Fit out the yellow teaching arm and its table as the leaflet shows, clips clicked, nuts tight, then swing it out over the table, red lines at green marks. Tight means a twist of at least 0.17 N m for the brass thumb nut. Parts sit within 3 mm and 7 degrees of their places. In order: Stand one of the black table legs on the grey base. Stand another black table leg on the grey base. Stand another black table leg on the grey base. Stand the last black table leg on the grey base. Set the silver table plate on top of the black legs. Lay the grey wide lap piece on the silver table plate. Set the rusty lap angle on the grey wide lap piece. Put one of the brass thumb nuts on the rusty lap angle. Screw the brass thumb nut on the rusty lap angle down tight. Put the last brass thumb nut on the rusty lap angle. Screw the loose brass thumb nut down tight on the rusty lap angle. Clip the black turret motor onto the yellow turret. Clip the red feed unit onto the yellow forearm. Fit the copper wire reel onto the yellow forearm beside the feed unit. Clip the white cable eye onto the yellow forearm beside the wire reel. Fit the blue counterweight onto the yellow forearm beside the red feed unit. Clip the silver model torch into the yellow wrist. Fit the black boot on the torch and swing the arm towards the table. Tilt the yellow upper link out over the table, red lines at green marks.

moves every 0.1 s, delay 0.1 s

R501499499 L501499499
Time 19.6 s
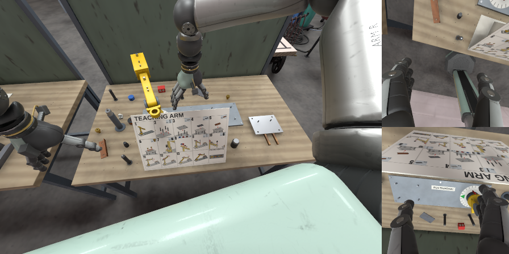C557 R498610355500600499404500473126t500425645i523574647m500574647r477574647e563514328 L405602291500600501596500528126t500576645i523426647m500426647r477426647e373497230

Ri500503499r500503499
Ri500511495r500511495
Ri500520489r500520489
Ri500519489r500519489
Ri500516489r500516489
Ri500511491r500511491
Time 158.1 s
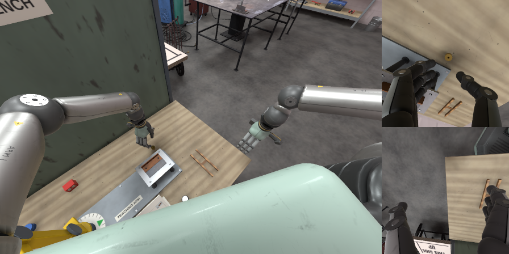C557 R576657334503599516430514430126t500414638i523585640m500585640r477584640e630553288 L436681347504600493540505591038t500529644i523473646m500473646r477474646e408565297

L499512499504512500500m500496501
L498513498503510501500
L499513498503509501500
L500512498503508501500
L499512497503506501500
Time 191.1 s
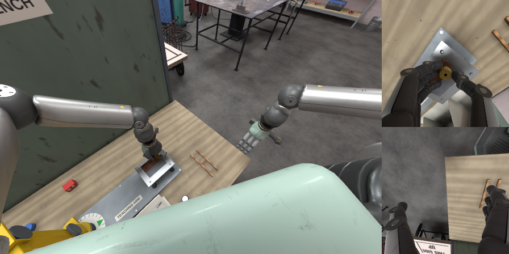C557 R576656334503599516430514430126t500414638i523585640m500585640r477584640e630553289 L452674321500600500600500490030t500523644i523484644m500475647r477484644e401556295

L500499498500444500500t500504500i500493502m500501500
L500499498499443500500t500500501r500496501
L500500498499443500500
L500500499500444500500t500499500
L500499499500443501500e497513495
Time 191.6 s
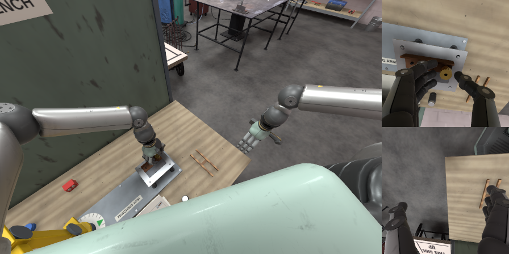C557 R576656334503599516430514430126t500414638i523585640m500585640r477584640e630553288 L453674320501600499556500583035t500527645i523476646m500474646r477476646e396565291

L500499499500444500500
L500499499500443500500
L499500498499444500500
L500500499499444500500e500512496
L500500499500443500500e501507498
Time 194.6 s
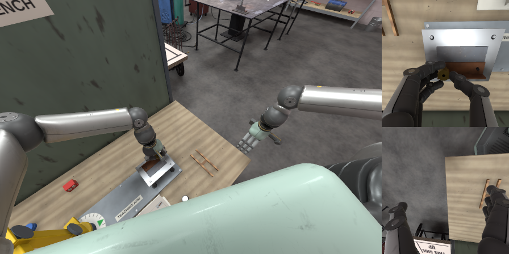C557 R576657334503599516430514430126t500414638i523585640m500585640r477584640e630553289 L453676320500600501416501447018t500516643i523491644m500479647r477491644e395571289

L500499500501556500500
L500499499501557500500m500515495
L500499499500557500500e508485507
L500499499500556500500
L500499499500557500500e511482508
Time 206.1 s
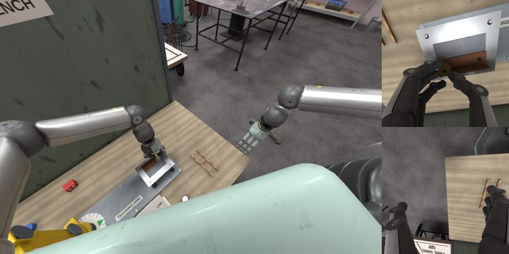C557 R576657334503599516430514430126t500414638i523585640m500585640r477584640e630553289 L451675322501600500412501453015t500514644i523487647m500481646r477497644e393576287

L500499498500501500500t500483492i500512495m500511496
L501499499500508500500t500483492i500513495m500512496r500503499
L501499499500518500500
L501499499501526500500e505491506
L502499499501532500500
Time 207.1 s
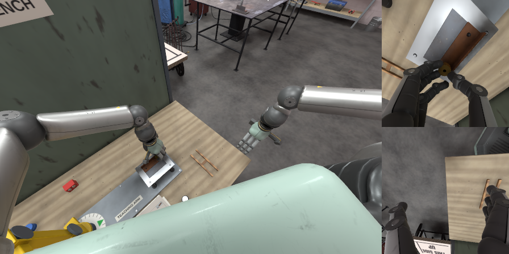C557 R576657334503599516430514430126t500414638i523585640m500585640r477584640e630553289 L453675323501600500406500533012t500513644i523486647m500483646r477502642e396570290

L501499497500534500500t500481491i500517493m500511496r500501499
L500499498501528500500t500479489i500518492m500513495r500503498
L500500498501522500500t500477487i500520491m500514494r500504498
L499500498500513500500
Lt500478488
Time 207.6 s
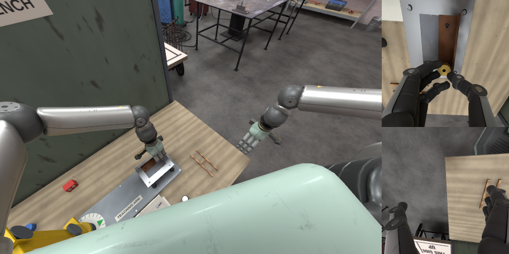C557 R576657334503599516430514430126t500414638i523585640m500585640r477584640e630553289 L454675322501600500434500575011t500512643i523486647m500483646r477505641e397566292

Li500521491
L499499498
hold
L499499498501503500500
L499500498501506500500
L499500498500509500500
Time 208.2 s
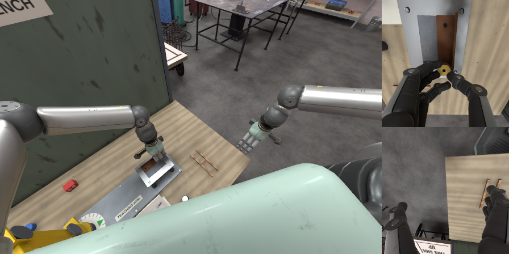C557 R576657334503599516430514430126t500414638i523585640m500585640r477584640e630553289 L454675322501600500437500578011t500512643i523486647m500483646r477506640e398565292

L499499498500511500500
L499499498500510500500
L499500498500508500500
L499500498501505500500
hold
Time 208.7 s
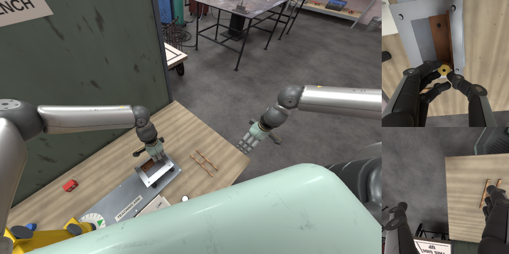C557 R576657334503599516430514430126t500414638i523585640m500585640r477584640e630553289 L454675322501600500450501587010t500512643i523485647m500484645r477506640e398564293

hold
Lt500482491i500519491m500510496
Lt500493497i500508497m500504499
Lt500501500i500501500m500499500
Li500500501r500499500
Li500499500r500498500
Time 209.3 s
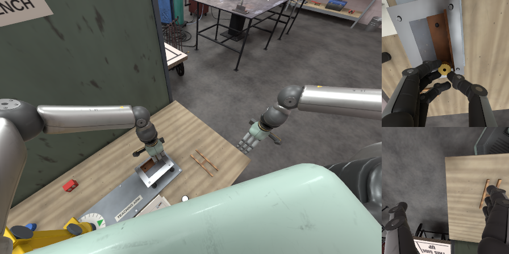C557 R576657334503599516430514430126t500414638i523585640m500585640r477584640e630553289 L454675322500600500451500587011t500513643i523484647m500484646r477506640e398564293

Lt500500499m500500499
Lt500502500i500499500m500498500r500497501
Lt500507500i500495499m500493500r500490502
Lt500513501i500491499m500488501r500481504
L499499499t500516501m500486501r500477505
L500498499500500500500t500510501i500496500m500492501r500481504
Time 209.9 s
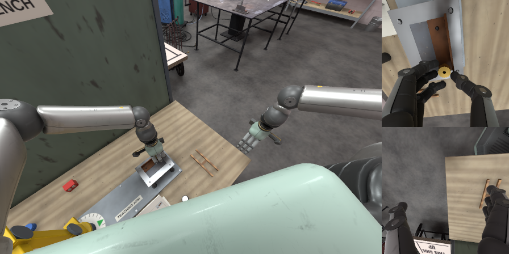C557 R576657334503599516430514430126t500414638i523585640m500585640r477584640e630553289 L454675322500600500451500587029t500522644i523477647m500475646r477492643e398564293

Lt500503501m500499500r500488502
L500499499m500503500r500493501
Lm500504500
Lt500499500m500503500
Lm500503500
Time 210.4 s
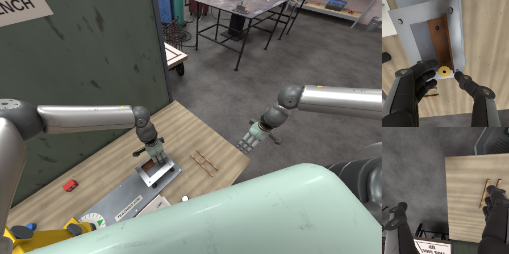C557 R576657334503599516430514430126t500414638i523585640m500585640r477584640e630553289 L454675322500600500451500587037t500527645i523474647m500473646r477475646e398564293

hold
L498499498
L498498496
L497498496
L497498496
L497499496500503500500
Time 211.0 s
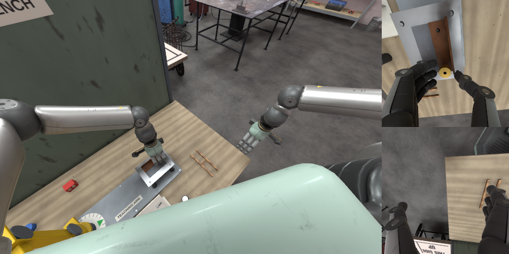C557 R576657334503599516430514430126t500414638i523585640m500585640r477584640e630553289 L453675321500600500451500587035t500527645i523474647m500475646r477475646e397564292

L498500497500508500500
L498500498500512500500
L499500498500514500500
L500499499500511500500
L500499499
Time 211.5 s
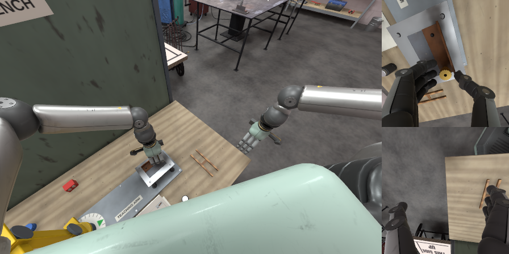C557 R576657334503599516430514430126t500414638i523585640m500585640r477584640e630553289 L453675320500600500468500595035t500527645i523474647m500475646r477475646e397563292

hold
hold
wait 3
L501500499501500500500t500497500i500504500m500503500r500503500
L502501500t500495500i500506500m500505500r500504500
L502501500t500495500r500504500
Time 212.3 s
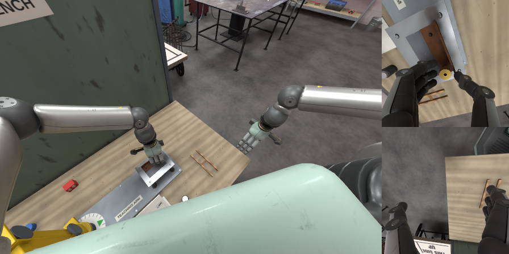C557 R576657334503599516430514430126t500414638i523585640m500585640r477584640e630553289 L453675321500600501470499595032t500526645i523476647m500476646r477476646e398562293

L502500500t500495500i500506500m500505500r500504500
L502500501t500495500i500506500m500504500r500504500
Lt500495500i500506500m500505500r500504500
L501499500t500495500i500506500m500499500r500504500
Lt500495500i500506500m500499500r500504500
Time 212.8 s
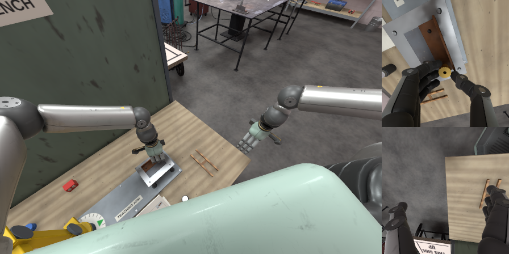C557 R576657334503599516430514430126t500414638i523585640m500585640r477584640e630553289 L454675322500600501470499595020t500519645i523485647m500481647r477482646e399563293

Lt500495500i500506500r500504500
Lt500501500i500501499r500504500
Lt500501500i500500499r500504500
Lr500504500
Lr500505501
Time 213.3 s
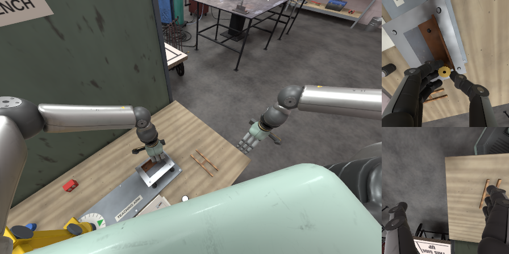C557 R576657334503599516430514430126t500414638i523585640m500585640r477584640e630553289 L455675322500600501470499595020t500518645i523487647m500480647r477488646e399563293

hold
Lr500505500
Lt500494498i500503499m500504499r500503498
Lt500487495i500507498m500508498r500505497
Lt500485494i500508497r500505497
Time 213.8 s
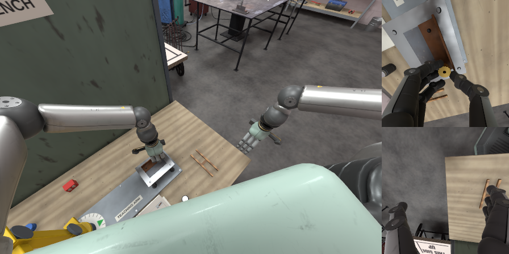C557 R576657334503599516430514430126t500414638i523585640m500585640r477584640e630553289 L455675322500600501470499595018t500516645i523488647m500481647r477494646e399563293

Lt500483492i500510496m500510497r500506497
L499499498500504500500t500481491i500511495m500512496r500506497e503497502
L499499497500509500500i500512495e504494503
L500499497500513500500m500513496
L500499497501515500500t500481491i500513495r500502500
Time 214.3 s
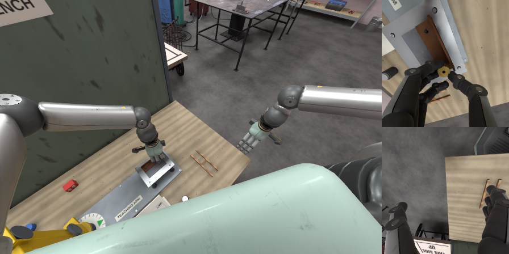C557 R576657334503599516430514430126t500414638i523585640m500585640r477584640e630553288 L455675321500600500478500598014t500513644i523489647m500481647r477502642e400562294

L499499498501513500500t500479489i500515494m500514495r500503499
L498499498500510500500t500477487i500517492m500515494r500503498
L499499498500506500500t500476487i500518492m500516494r500503498
L499499499
Li500519491
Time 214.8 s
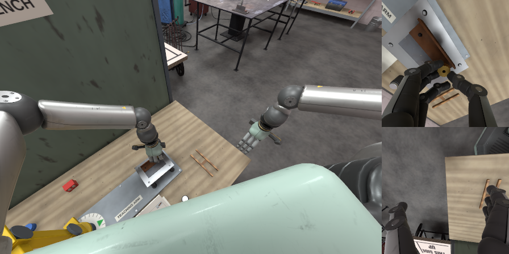C557 R576657334503599516430514430126t500414638i523585640m500585640r477584640e630553289 L455675321500600500496500600013t500512644i523487647m500482646r477506640e401560295

hold
hold
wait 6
L499499498501504500500
L499499498501507500500
L499499498500510500500
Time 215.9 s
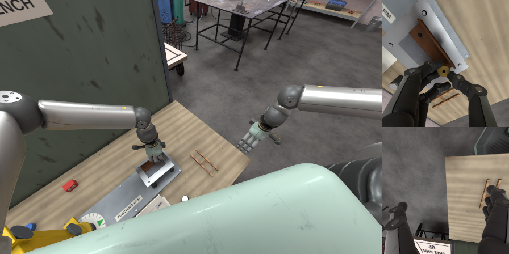C557 R576657334503599516430514430126t500414638i523585640m500585640r477584640e630553289 L455675321500600501498499600013t500512644i523487647m500482646r477506640e401560295

L499499498500511500500
L499499498501510500500
L499499498501508500500
L499499499500505499500t500478488i500521490
hold
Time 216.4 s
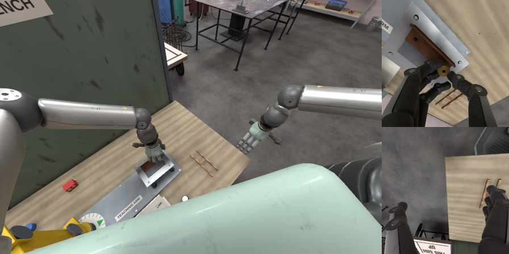C557 R576657334503599516430514430126t500414638i523585640m500585640r477584640e630553289 L455675321500600501514499599013t500512644i523487647m500482646r477506640e401559295

hold
hold
hold
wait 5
Lt500486494i500513495m500510497
Lt500498499i500502499m500502499
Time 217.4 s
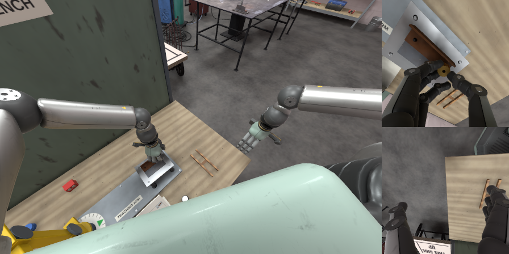C557 R576657334503599516430514430126t500414638i523585640m500585640r477584640e630553289 L455675321500600500515500599013t500512644i523487647m500482646r477506640e401559295

Lt500501500i500499500m500499500r500499500
hold
Lm500499500r500498501
Lt500500499i500500499r500498500
Lt500503499i500496499m500497499r500495500
Lt500509500i500491500m500492500r500484504
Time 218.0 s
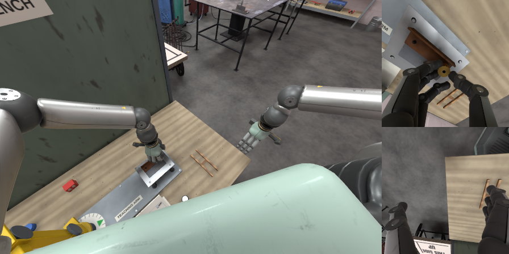C557 R576657334503599516430514430126t500414638i523585640m500585640r477584640e630553289 L455675321500600501516499599018t500515644i523485647m500479647r477505640e401559295

Lt500514500i500489500m500490500r500480505
Lt500510501i500493500m500494500r500479505
Lt500504501m500498500r500484503
Lm500501500r500490502
Lm500502500r500494501
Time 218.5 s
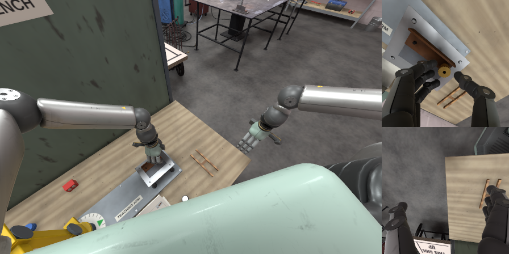C557 R576657334503599516430514430126t500414638i523585640m500585640r477584640e630553289 L455675321500600501516499599039t500527645i523475647m500471647r477481646e401558295

Lm500503500
Lm500503500
hold
L499499498
L498499498
L496498498
L496498497
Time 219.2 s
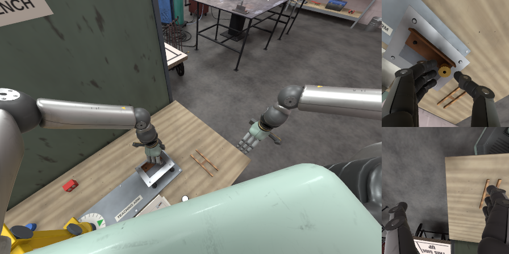C557 R576657334503599516430514430126t500414638i523585640m500585640r477584640e630553289 L455675321500600501516499599034t500527645i523475647m500474646r477475647e401558295

L496497497
L497493498
L499487499
L500481499
L499478499
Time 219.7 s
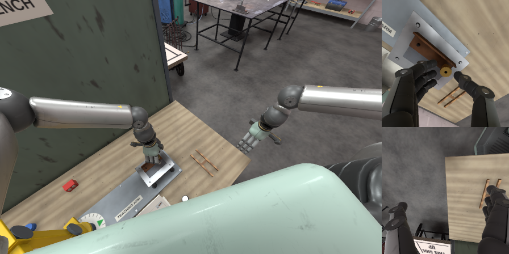C557 R576657334503599516430514430126t500414638i523585640m500585640r477584640e630553289 L453672320501600501516499599034t500527645i523475647m500475646r477475647e399556294

L499480499
L499484498
L499491499
L499497499
hold
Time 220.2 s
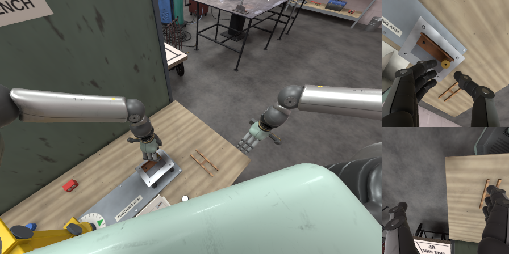C557 R576657334503599516430514430126t500414638i523585640m500585640r477584640e630553289 L453663320501600501516499599034t500527645i523475647m500475646r477475647e397551293

hold
L490489495501499500500t500503500i500498500m500498500r500497500
L479480490501497498500t500504500i500496500m500496500r500496500e477484485
L462486484502494493500m500497500
L447496479502491489500
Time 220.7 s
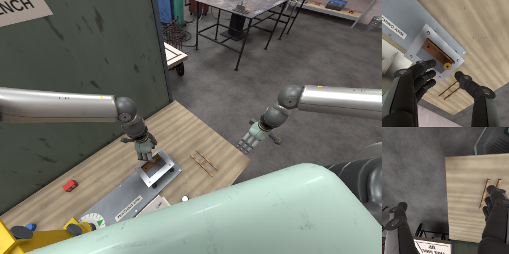C557 R576657334503599516430513430126t500414638i523585640m500585640r477584640e630553288 L447658318503600502513498599039t500529645i523472647m500472647r477472647e391547290

L441504476503491488500
L442509476503491488500
Re498500502 L445512477502491489500e458518430
L445514477502490490500
L444515477502490490500
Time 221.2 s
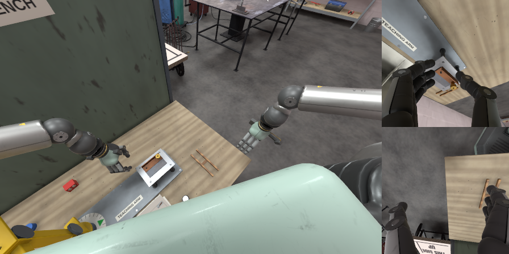C557 R577657335503599516430514430126t500414638i523585640m500585640r477584640e631553289 L417662306523597509494492600041t500530645i523471647m500471647r477471647e362552256

L445515477501491491500
L445516476500492492500
L446517476501492492500
L445518474500492492500
L447517473500492493500
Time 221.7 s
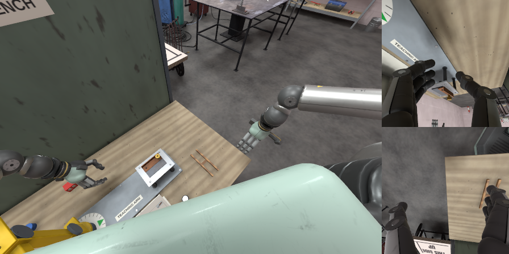C557 R576657335503599516430514430126t500414638i523585640m500585640r477584640e631553289 L387671294538591515477494597041t500530645i523471647m500471647r477471647e353557226

L448517473500492494500
L449517472499492495500
L449517470498492495500
L450517469498493496500
L451517468498494497500
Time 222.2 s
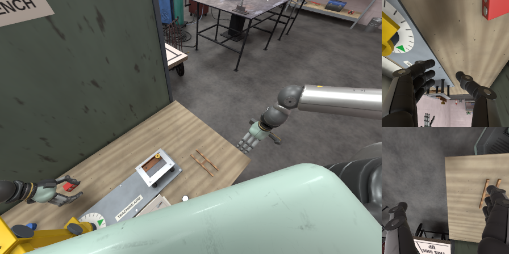C557 R576657335503599516430514430126t500414638i523585640m500585640r477584640e631553289 L358681279545587520462499592041t500530645i523471647m500471647r477471647e353561218

L452516466498494497500
L454516464497494498500
L456515462496494500500
L457514460496494501500
L459513457496495502500
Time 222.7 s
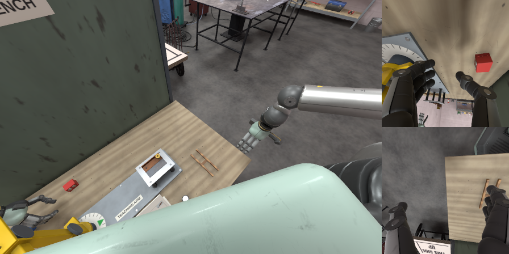C557 R576657335503599516430514430126t500414638i523585640m500585640r477584640e631553289 L332690260547586520452506587041t500530645i523471647m500471647r477471647e355570223

L463512454496496503500
L466511453496496505500
L469509449495497507500
L474507446495498508500
L481505444495499509500e504509481
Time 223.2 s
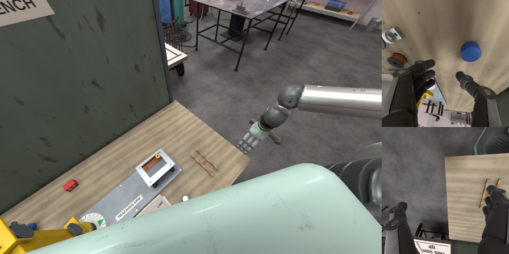C557 R577657335503599516430514430126t500414638i523585640m500585640r477584640e631553289 L313696234539591515446509583041t500530645i523471647m500471647r477471647e361587221

L486503441495500511500e494487475
L493500440495501512500e487466468
L500498439495501512500e488457461
L507496440495502512500
L513494442496503513500
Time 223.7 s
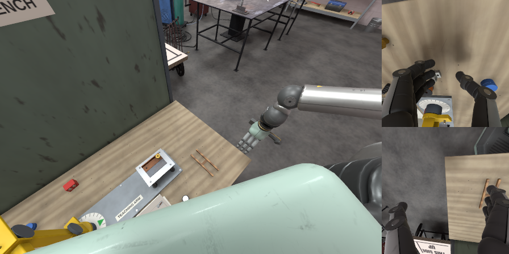C557 R577657335503599516430514430126t500414638i523585640m500585640r477584640e631553290 L307698201520598506444506583041t500530645i523471647m500471647r477471647e358578205

L518492445497503512500
L521492449497502511500
L521494457498501508500
L520495464499501505500
L515499474
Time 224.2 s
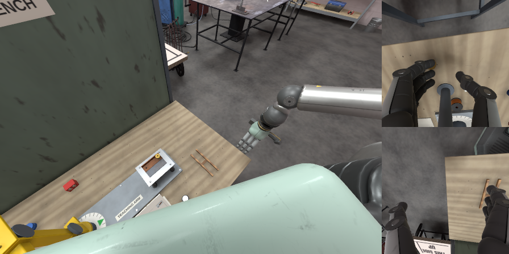C557 R576657335503599516430514430126t500414638i523585640m500585640r477584640e631553290 L316696174501600500448500585041t500530645i523471647m500471647r477471647e357560193

L511502482
L507502491
hold
hold
hold
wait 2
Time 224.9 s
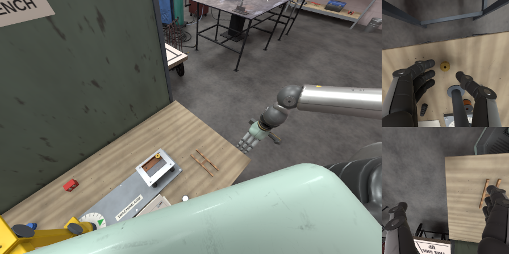C557 R576657335503599516430514430126t500414638i523585640m500585640r477584640e631553290 L320696168500600500448500585041t500530645i523471647m500471647r477471647e357560192

L501499500
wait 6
L502506499
L503513498t500498500i500502500m500502500r500502500
L502516498t500494500i500505500m500505500r500505500
L501516498t500491500i500509500m500508500r500509500
